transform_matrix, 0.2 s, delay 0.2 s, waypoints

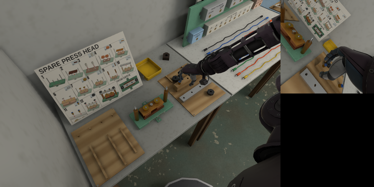R 307 -467 117, 2 -1 -100, 97 -26 2, 36, tips 12 15 105, 20 64 106, 6 64 106, -8 33 56, -18 33 50. Base. Camera 245 63 741, 30 -50 -81, -90 -44 -6
matrix: 0.260 0.966 0.015 0.307 0.966 -0.260 -0.012 -0.467 -0.007 0.018 -1.000 0.117; gripper: 0.036; thumb: 0.012 0.015 0.105; index: 0.020 0.064 0.106; middle: 0.006 0.064 0.106; ring: -0.008 0.033 0.056; little: -0.018 0.033 0.050
base: 0.000 0.000 0.000

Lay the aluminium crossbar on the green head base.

matrix: 0.400 0.917 0.006 0.274 0.917 -0.400 -0.008 -0.504 -0.005 0.009 -1.000 0.074; index: 0.020 0.064 0.105; little: -0.017 0.033 0.050
